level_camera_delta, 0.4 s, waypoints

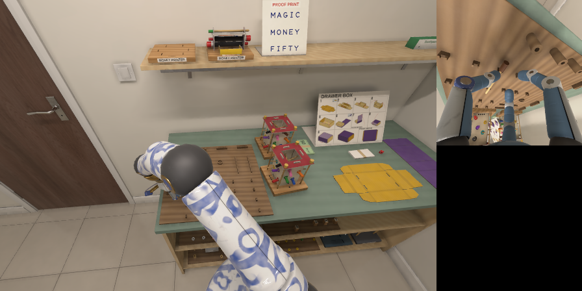R -168 702 476, 29 92 27, -8 -26 96, 37, tips 0 -26 146, 23 13 147, -23 13 147. Base. Head -2 43. Camera 1563, 0 68 73, 100 0 0

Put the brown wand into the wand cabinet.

R500531500500500500501t500500500i500500500m500500500 B500500500 E500500
